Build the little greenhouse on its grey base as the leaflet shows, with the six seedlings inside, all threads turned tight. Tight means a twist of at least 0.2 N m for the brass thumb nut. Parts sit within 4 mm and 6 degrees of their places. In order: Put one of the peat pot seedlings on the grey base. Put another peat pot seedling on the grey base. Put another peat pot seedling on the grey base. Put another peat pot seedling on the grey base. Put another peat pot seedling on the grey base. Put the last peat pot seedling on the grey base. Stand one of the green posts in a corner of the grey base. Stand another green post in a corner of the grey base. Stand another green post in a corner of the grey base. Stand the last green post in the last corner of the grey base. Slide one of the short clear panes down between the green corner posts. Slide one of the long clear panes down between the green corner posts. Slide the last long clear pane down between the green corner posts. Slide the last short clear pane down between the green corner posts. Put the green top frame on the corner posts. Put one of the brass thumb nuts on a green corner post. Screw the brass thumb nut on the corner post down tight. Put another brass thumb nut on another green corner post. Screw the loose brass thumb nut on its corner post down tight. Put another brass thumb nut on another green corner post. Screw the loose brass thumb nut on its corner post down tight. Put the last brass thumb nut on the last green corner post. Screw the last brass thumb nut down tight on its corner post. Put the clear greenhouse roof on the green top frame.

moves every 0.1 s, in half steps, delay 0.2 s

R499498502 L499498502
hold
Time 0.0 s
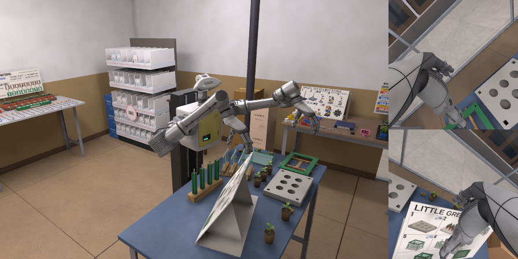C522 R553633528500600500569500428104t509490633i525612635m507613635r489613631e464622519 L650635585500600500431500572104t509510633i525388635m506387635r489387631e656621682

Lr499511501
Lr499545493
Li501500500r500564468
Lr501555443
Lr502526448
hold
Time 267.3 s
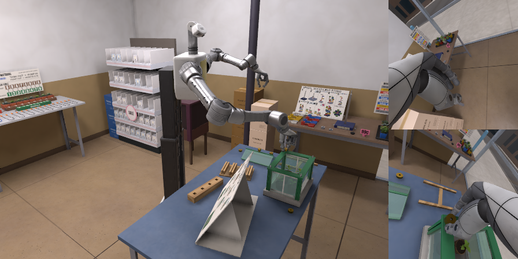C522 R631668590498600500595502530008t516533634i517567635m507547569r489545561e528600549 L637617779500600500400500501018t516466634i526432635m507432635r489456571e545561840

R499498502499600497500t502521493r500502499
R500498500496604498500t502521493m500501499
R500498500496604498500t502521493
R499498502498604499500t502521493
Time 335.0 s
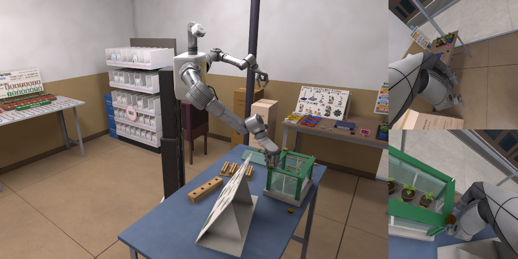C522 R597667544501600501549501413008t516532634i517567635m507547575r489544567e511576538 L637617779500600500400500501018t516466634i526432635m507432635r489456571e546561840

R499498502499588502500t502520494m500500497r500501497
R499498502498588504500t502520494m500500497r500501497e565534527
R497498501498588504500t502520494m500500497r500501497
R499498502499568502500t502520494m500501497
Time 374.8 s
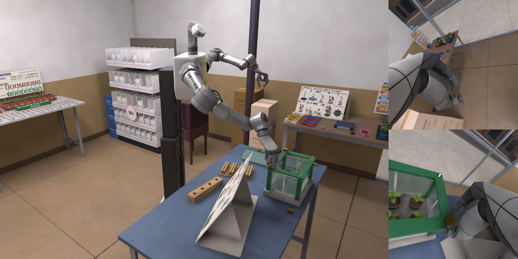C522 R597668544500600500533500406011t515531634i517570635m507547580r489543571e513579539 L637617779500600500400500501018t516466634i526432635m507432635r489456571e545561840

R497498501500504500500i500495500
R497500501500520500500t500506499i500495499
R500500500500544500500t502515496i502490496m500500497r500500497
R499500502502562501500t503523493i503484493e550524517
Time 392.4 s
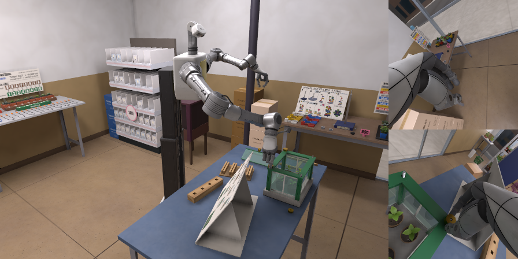C522 R597668544501600501464501407008t516533634i518567635m507548568r489546560e526587544 L637617779500600500400500501018t516466634i526432635m507432635r489456571e545561840

R499498497500512500500t505534485
R498498499500508500500t505534485
Rt505535485
Rt505535485
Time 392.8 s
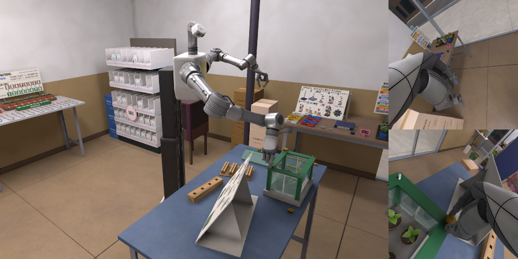C522 R597668544500600500456501410008t516533634i518566635m507548568r489546560e527588545 L637617779500600500400500501018t516466634i526432635m507432635r489456571e545561840

Rt505535485
Rt504527490i503476490
Rt501509498i500492498
Rt500499500i499500500
Ri499501500
Ri500501500
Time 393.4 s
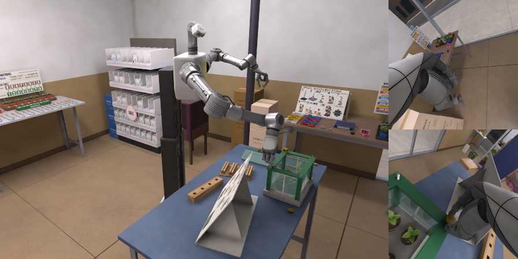C522 R597668544500600500456501410011t515531634i518568635m507548568r489546560e527588545 L637617779500600500400500501018t516466634i526432635m507432635r489456571e545561840

Rt500500499
Rt500498500i500503500
Rt499493500i499507500m500499504r500499503
Rt499493500i498509500m500498507r500499506
Rt499496500i498506500m499499509r500499507
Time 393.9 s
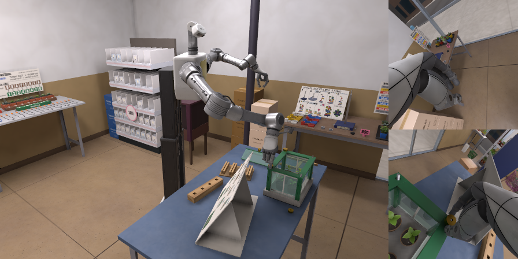C522 R597668544500600500455501411018t515526634i518573635m507548570r489546561e527588545 L637617779500600500400500501018t516466634i526432635m507432635r489456571e545561840

Ri499502500m499500507r500499506
Rt500501500m500501505r500499505
Rr500499504
Rm500500502r500499503
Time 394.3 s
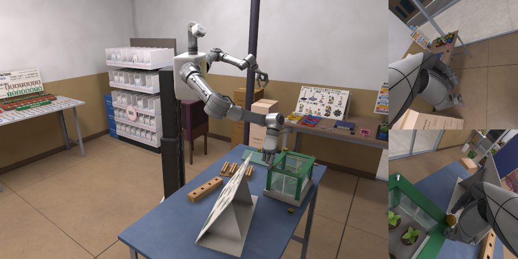C522 R597668544500600501455501411022t514524634i517577636m507547578r489544568e527588545 L637617779500600500400500501018t516466634i526432635m507432635r489456571e545561840

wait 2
Rm500500501 Lt500502501i500498501m500501500
Lt498511502i499487503m499507496
Lt496526502i498471503m499520475
Lt494536500i495464500m499519458
Lt495534497i492469496m501513457
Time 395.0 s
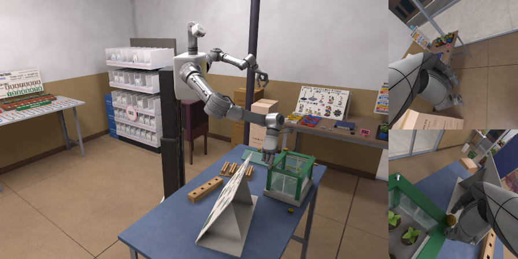C522 R597668544500600501455501411021t514524634i517577636m507547580r489543571e527588545 L637617779500600500400500501025t515472635i525425637m506437633r489456571e545561840

Lm501502470
Li495493498
Lm500499494
hold
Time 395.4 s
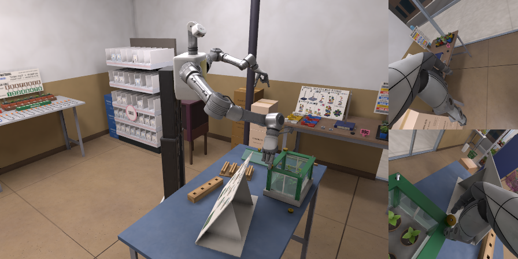C522 R597668544500600501455501411021t514524634i517577636m507547580r489543571e527588545 L637617779500600500400500501070t509509633i518392636m506454584r489456571e545561840

R498484499 L496492491t501495501i500504501
R498460499 L495484475500504500500t501491501i500508501
R497430501500496500500 L495492450500508500500t502489500i500511501
R496406503500490500500 L494510420500510500500t502490500i500511500
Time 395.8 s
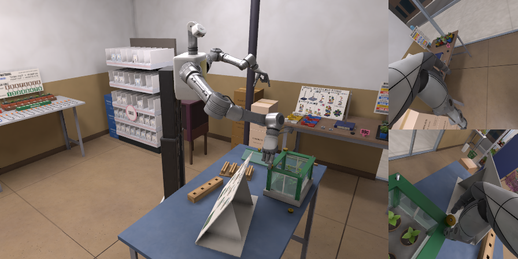C522 R597665544500600501455501411021t514524634i517577636m507547580r489543571e527586544 L637616777500600500400500502070t509507634i516390635m506453581r489456571e547561840

R495392506500476500500e478438482 L495528398500512500500t502491500i500510500
R492388511499460502500e465428480 L495540385500514500500t502490500i500511500
R491394513499448502500e462430482 L495548380500516500500t502489500i500511500
R488410514502444501500e455432483 L493554379498516499500t502489500i500511500
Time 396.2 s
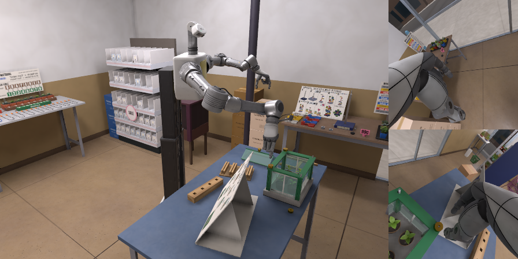C522 R597645545501600500468500405021t514524634i517577636m507547580r489543571e521573540 L637620759500600500400500510050t511495634i516405635m506453581r489456571e561580833

R485424515502444501500 L492556381499516497500t502490500i500511500
R488432514500442500500 L491558383501516498500t502491500i500510500
R488440514502442501500 L493560384500516500500t501492500i500505500
R487444516502444501500 L493562384498514499500t499503500i500501500
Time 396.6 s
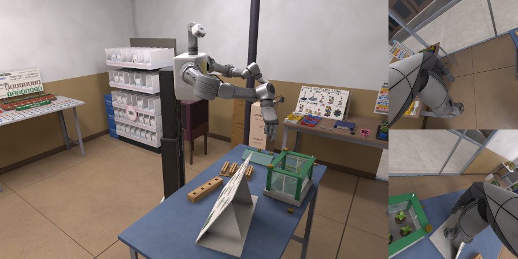C522 R595626548500600500509500400021t514524634i517577636m507547580r489543571e510560537 L636632733500600500402500522030t513482634i516418635m506453580r489456571e576601816

R489446517501444498500 L494562386498514499500t500495499i501510498m500500498r500500499
R489446517501442498500 L493566388498514499500t500501500i500501500m501500500r500501500e531554410
R487448516502442501500 L494568391498514499500t501496500i500501500
R487450516503442499500 L495572393498514499500t500492499i500506499m500499500r500500499
